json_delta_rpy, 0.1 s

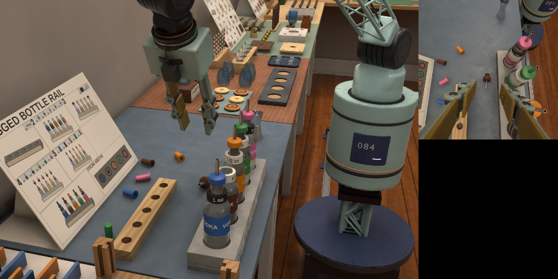R 751 -464 222, -37 5 -93, 14 99 0, 54. Base. Camera 1703 -175 665, -87 -23 -44, -26 97 0

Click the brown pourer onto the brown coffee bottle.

{"arm": {"position": {"x": 0.1, "y": -0.4, "z": -21.3}}}
